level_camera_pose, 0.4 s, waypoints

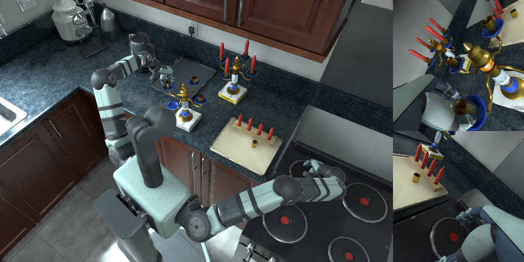R 464 1061 599, -25 97 7, 29 0 96, 74, tips 12 -4 104, 20 83 105, 5 83 105, -8 34 55. L -161 964 1086, -1 100 1, -90 -1 -44, 17, tips 14 -19 104, 12 -59 106, 5 -38 57, -8 -35 51. Base. Camera 1212, -1 78 62, 100 1 0
R616765400475597507529500596074t500500500i500500500m500500500r500500500 L460741521499600501410499456017t500500500i500500500m500500500r500500500 B500500500

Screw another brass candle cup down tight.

Rt500499500i500499500 L460741521499600501410499456000t497488498i501512498
